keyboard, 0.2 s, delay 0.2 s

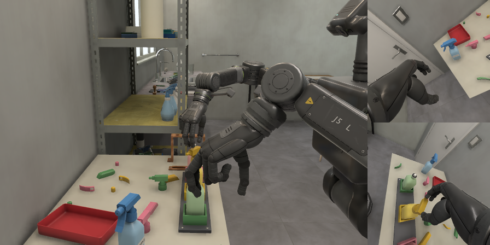R 41 342 1012, -1 100 1, -56 0 -83, 40, tips 15 19 124, 24 74 125, 7 74 126, -10 40 66, -21 40 58. L 69 272 527, 0 100 0, 100 0 -2, 68, tips 15 -5 124, 24 -88 125, 6 -89 125, -10 -40 66, -22 -39 59. Base. Camera 564, 0 26 97, 100 0 0

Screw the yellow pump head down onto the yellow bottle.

R> f1 q24 little 0 -1 1
